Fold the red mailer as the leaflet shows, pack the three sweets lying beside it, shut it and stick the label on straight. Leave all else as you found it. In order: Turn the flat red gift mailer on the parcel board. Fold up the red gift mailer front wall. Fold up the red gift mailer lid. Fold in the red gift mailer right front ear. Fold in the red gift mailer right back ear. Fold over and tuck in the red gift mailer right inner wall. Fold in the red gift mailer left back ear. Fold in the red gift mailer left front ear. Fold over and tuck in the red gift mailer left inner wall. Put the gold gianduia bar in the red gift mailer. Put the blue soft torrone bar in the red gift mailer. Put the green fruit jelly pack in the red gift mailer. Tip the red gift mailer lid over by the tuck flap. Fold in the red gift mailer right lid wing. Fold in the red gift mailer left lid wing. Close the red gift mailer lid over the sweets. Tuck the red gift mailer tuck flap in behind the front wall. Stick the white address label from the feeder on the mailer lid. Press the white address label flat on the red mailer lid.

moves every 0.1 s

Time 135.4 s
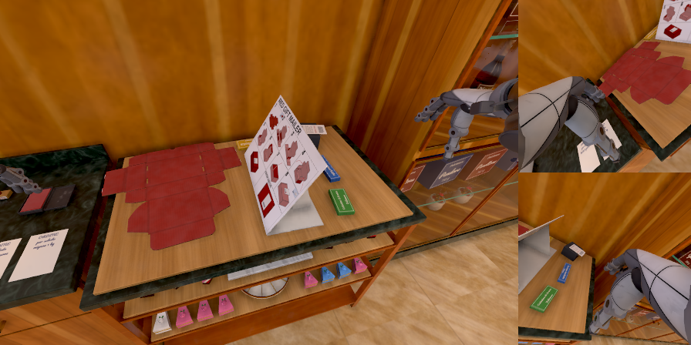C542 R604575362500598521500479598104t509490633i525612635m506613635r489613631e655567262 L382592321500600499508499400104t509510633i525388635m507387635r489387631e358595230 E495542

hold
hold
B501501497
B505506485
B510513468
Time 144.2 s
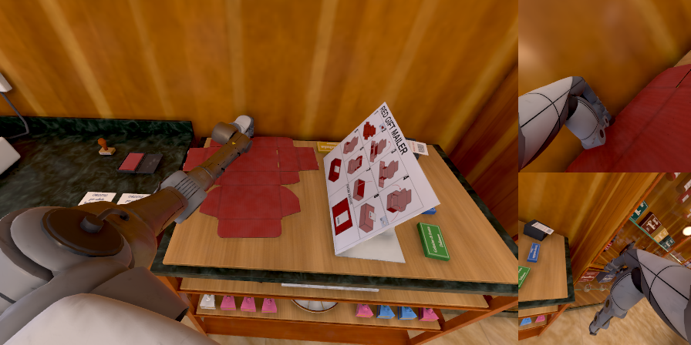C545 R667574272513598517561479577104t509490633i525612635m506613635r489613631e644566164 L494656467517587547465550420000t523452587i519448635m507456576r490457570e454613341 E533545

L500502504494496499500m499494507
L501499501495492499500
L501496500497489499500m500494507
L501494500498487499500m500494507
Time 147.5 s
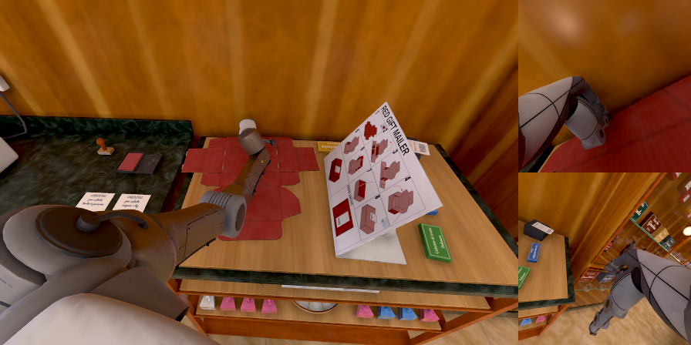C545 R667574271513598516561479577104t509490633i525612635m506613635r489613631e644565161 L493658461494587549512549414000t523452587i518448635m507453580r490457571e481619330 E533545

L492499488497502500500
L491499487497503500500
L490499484497504500500e499511487
L488499481497505500500
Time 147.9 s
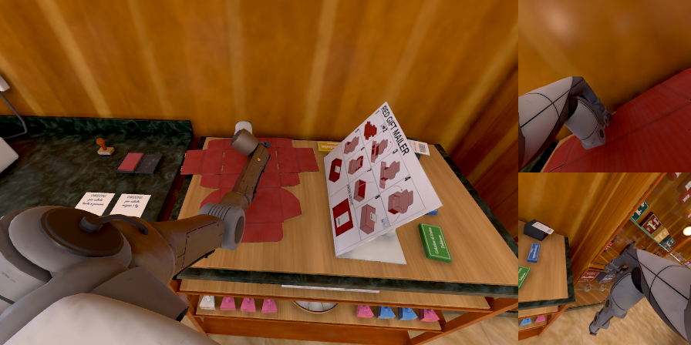C545 R667574271513598516561479577104t509490633i525612635m506613635r489613631e644565161 L490658455496589545508545411000t523452587i518448635m507453580r490457571e480625324 E533545

L486499479496506500500
L486500478496507501500
L486499479497507501500i500501500
L486499479497507500500e472513488
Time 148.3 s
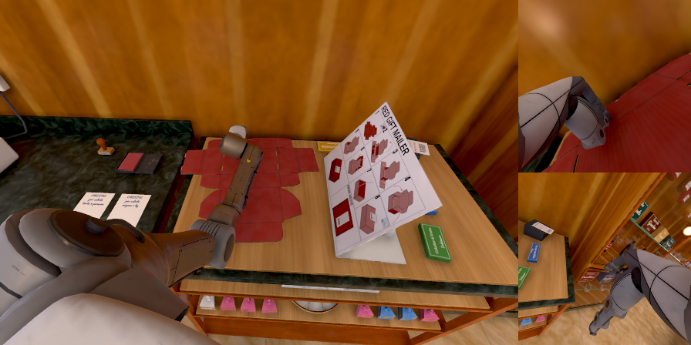C545 R667574271513598516561479577104t509490633i525612635m506613635r489613631e644565161 L486658447499591542500542409000t523452587i518448635m507453580r490457571e473632317 E533545

L486500478496507500500
L487500478496507500500
L487499479496507499500
L487500478496507499500
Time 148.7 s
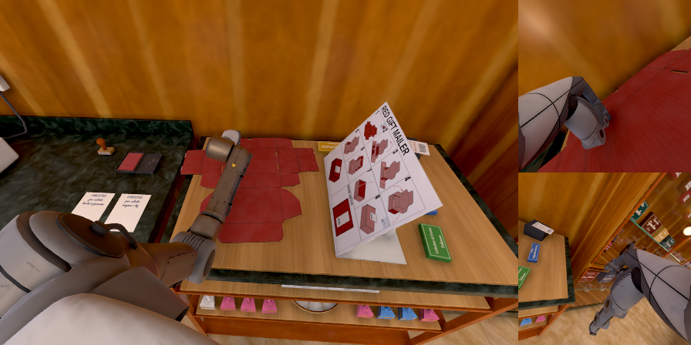C545 R667574271513598516561479577104t509490633i525612635m506613635r489613631e644565161 L480657436504593536489537408000t523452587i518448635m507453580r490457571e461636311 E533545

L486500478496507500500
L489500483497506500500
L494500492
Li500502499
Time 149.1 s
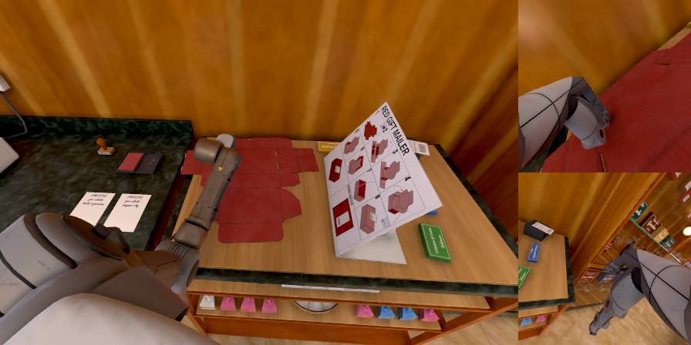C545 R667574271513598516561479577104t509490633i525612635m506613635r489613631e644565161 L476657430506594533481533408000t523452587i518447635m507453580r490457571e453639307 E533545

hold
Li501503499
L502496503500499500500
L506489510501498499500
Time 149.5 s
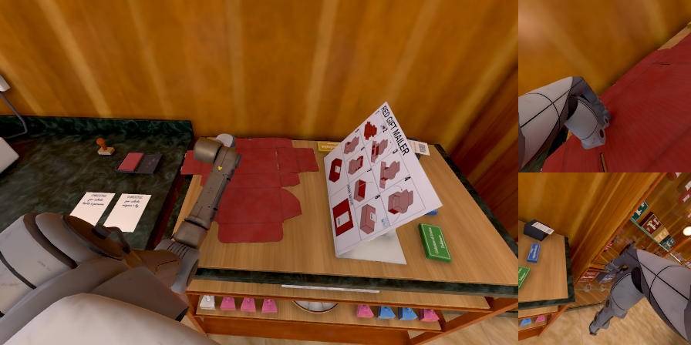C545 R667574271513598516561479577104t509490633i525612635m506613635r489613631e644566161 L477657430506594532482533407000t523452587i519449634m507453580r490457571e453638307 E533545

L511487521503496499500i499500500
L516492530504494500500i499498501
L520497536505493500500
L521498540506493500500
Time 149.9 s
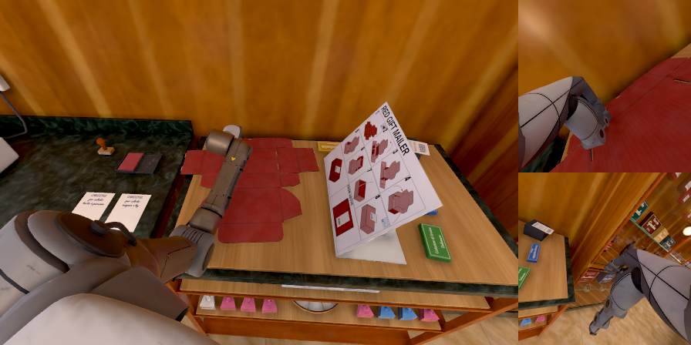C545 R667574271513598516561479577104t509490633i525612635m506613635r489613631e644565161 L482654440505593536488537408000t523452587i519448635m507453580r490457571e463633316 E533545

L521499540506492500500
L521500538506492499500
L517502531505494499500
L511506521503497500500
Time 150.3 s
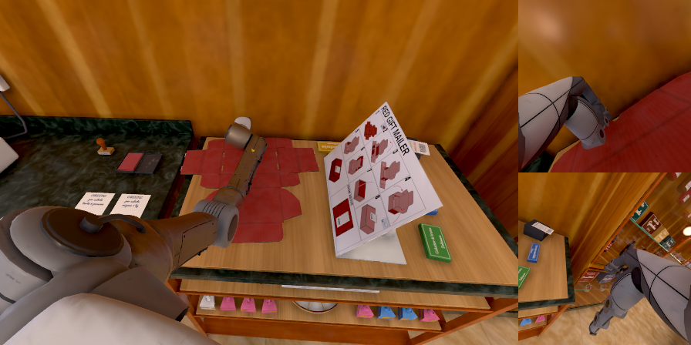C545 R667574271513598516561479577104t509490633i525612635m506613635r489613631e644565161 L491654458501590544499544410000t523452587i519449634m507453580r490457571e477622328 E533545

L505508511
L501508503
L499507498
L499504495
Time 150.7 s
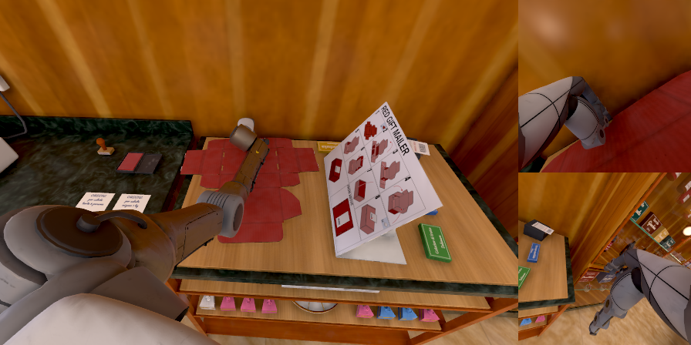C545 R667574271513598516561479577104t509490633i525612635m506613635r489613631e644565160 L493658461500589545499545411000t523452587i519449634m507453580r490457571e479619331 E533545

L499501492499501500500
L498500490498501500500
L497500488498501500500
L495500486498502500500
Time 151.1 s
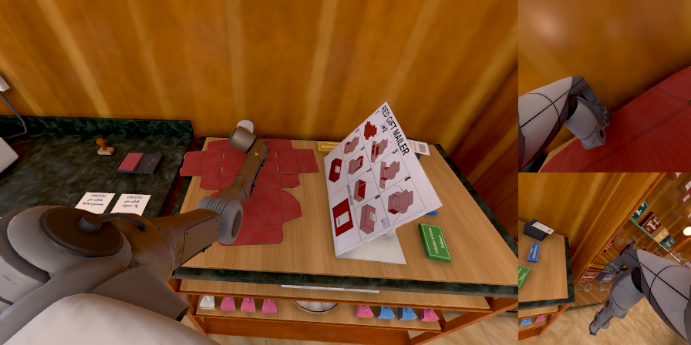C545 R667574271513598516561479577104t509490633i525612635m506613635r489613631e644565161 L493658458501590543498543410000t523452587i518448635m507453580r490457571e478622327 E533545

L492500484497502500500
L488500482497503500500
L486500481497503500500
L485500480497503500500i500501500
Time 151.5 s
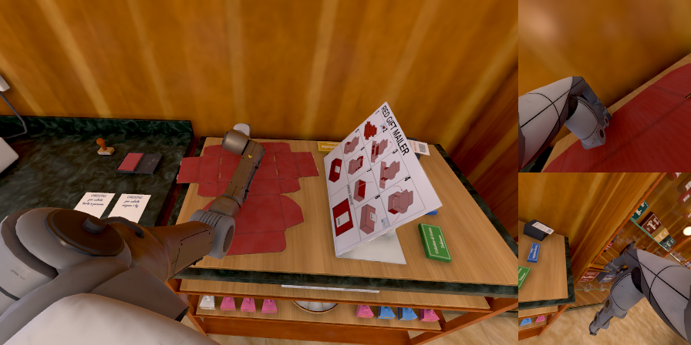C545 R667574271513598516561479577104t509490633i525612635m506613635r489613631e644565161 L489658450502592540495540408000t523452587i518448635m507453580r490457571e473628321 E533545

L486500480496504500500
L486500481496504500500
L486500481497503500500
L486500480497503500500i501503499
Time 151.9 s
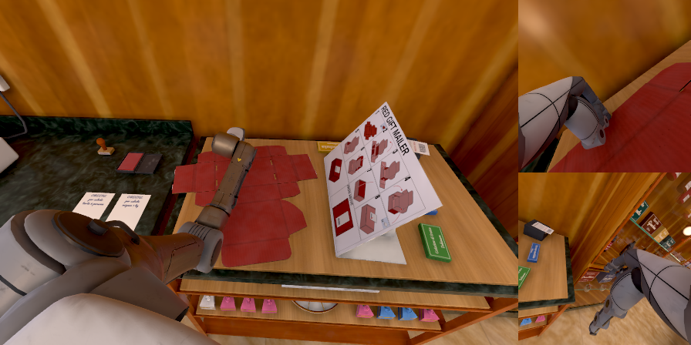C545 R667574271513598516561479577104t509490633i525612635m506613635r489613631e644565161 L484658442504593536490536407000t523452587i518446635m507453580r490457571e465633316 E533545

L485500480496504500500
L485500481496504500500
L488501485497503500500i500504499
hold
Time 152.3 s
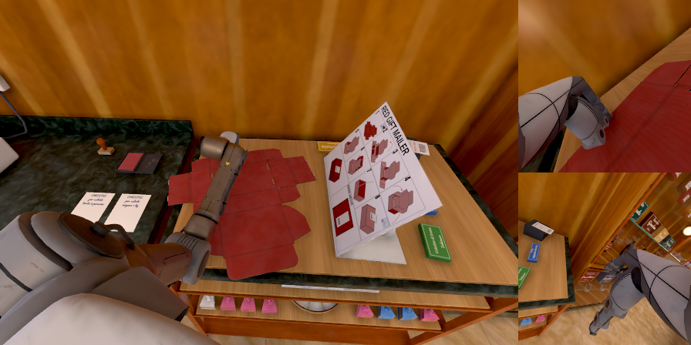C545 R667574271513598516561479577104t509490633i525612635m506613635r489613631e644565161 L479658434505595531485532406000t523452587i519447635m507453580r490457571e458637311 E533545

L498501498
Li500503499
hold
hold
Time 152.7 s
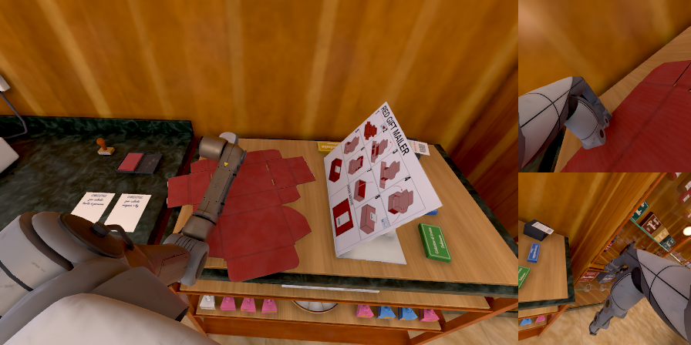C545 R667574271513598516561479577104t509490633i525612635m506613635r489613631e644566161 L478658433505595531484531406000t523452587i519449634m507453580r490457571e458637311 E533545

L495501488500501500500
L492501477499503500500
L490501471499504500500
L490501471499504500500
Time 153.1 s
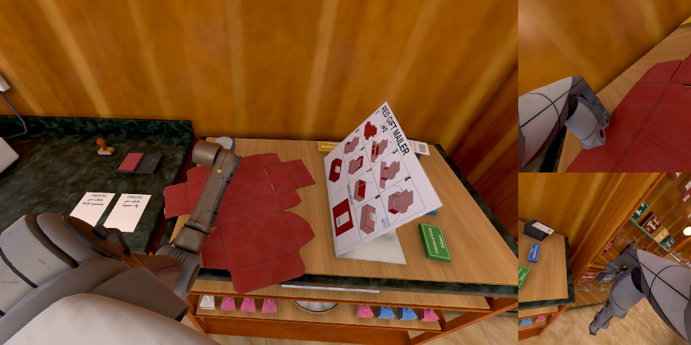C545 R667574271513598516561479577104t509490633i525612635m506613635r489613631e644565161 L476658425506595530481531407000t523452587i519449634m507453580r490457571e453640304 E533545

L489501472499504500500
L488501473499504500500i500502499
L488501473499504500500
L487501472499504500500
